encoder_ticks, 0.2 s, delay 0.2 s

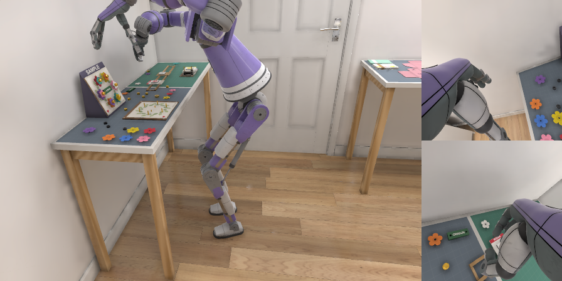R joints 115 67 -88 136 62 -115 134, 405 -293 974, 4 4 -100, 35 -94 -3, 13, tips 18 27 106, 17 67 108, 6 44 74, -10 40 66. L joints 44 106 16 124 100 -78 38, 399 325 1179, 0 0 -100, -100 0 0, 96, tips 15 12 123, 21 -106 124, 4 -106 125, -13 -107 122. Torso joints 413. Base. Camera 214 1371 1346, -9 -87 -48, -99 13 -5
3355,2809,1045,3599,2753,743,3570,13,18,27,106,17,67,108,6,44,74,-10,40,66,2553,3255,2232,3456,3188,1162,2476,96,15,12,123,21,-106,124,4,-106,125,-13,-107,122,413,0,0,2048

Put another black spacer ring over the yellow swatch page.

3371,2785,1027,3595,2753,751,3572,13,18,27,106,17,67,108,6,44,74,-10,40,66,2553,3253,2231,3455,3187,1161,2475,96,15,12,123,21,-106,124,4,-106,125,-13,-107,122,414,0,0,2048
